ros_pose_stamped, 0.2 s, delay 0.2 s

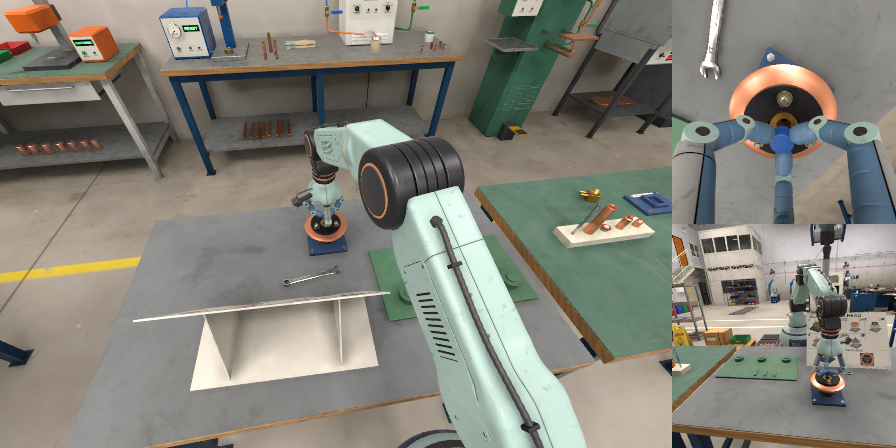R 626 119 962, 1 0 -100, 100 -2 1, 18, tips 0 -19 132, 14 7 132, -15 8 132. Base. Camera 49 195 1551, 67 -13 -73, -18 -98 0
pose: {position: {x: 0.6264, y: 0.1188, z: 0.9624}, orientation: {x: 0.714, y: 0.700, z: 0.003, w: 0.003}}
gripper: {position: 0.0179}
thumb: {thumb_x: 0.0000, thumb_y: -0.0185, thumb_z: 0.1320}
index: {index_x: 0.0136, index_y: 0.0068, index_z: 0.1320}
middle: {middle_x: -0.0150, middle_y: 0.0082, middle_z: 0.1316}
base: {forward: 0.0000, left: 0.0000, turn_left: 0.000}

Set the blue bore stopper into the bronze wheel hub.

pose: {position: {x: 0.6276, y: 0.1201, z: 0.9535}, orientation: {x: 0.714, y: 0.700, z: 0.003, w: 0.003}}
gripper: {position: 0.0034}
thumb: {thumb_x: 0.0000, thumb_y: -0.0152, thumb_z: 0.1303}
index: {index_x: 0.0082, index_y: 0.0036, index_z: 0.1283}
middle: {middle_x: -0.0090, middle_y: 0.0050, middle_z: 0.1284}
base: {forward: 0.0001, left: 0.0000, turn_left: 0.000}
